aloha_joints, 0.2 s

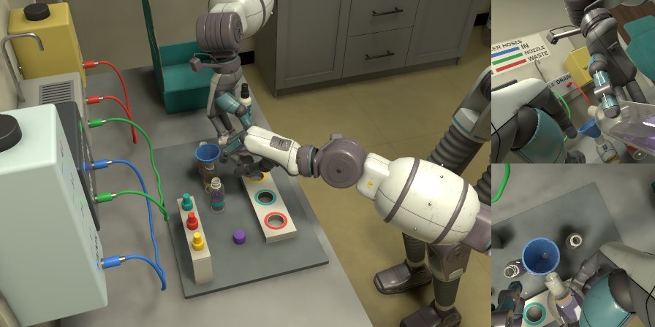R joints 78 38 -70 100 78 -88 117, 638 -32 135, -37 66 -65, 34 -55 -76, 46, tips 22 24 153, 30 90 155, 6 90 155. L joints 31 35 -34 114 18 -25 21, 688 43 137, 55 -39 -74, -63 39 -68, 10, tips 22 -37 153, 23 -80 155, 9 -54 93. Torso joints 517. Base. Camera 890 853 901, -20 -71 -67, -96 29 -2
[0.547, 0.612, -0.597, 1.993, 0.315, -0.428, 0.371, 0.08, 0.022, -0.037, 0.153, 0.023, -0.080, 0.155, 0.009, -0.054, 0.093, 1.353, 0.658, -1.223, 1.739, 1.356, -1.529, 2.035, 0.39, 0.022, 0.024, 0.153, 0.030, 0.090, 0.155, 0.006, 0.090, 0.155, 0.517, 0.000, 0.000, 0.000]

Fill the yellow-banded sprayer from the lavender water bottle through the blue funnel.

[0.544, 0.614, -0.597, 1.994, 0.311, -0.425, 0.368, 0.09, 0.021, -0.036, 0.153, 0.023, -0.080, 0.155, 0.009, -0.054, 0.093, 1.371, 0.623, -1.219, 1.662, 1.428, -1.594, 2.012, 0.26, 0.025, 0.058, 0.144, 0.029, 0.068, 0.149, 0.007, 0.078, 0.152, 0.517, 0.000, 0.000, 0.000]
